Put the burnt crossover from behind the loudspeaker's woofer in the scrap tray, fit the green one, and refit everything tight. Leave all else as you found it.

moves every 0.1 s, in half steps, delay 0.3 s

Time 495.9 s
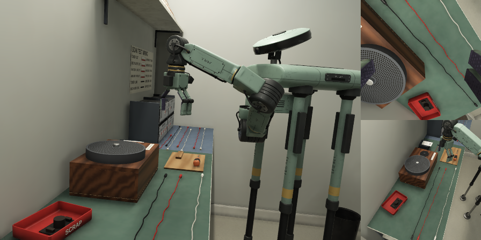C508 R495535533500600500568500427120e574512511

done
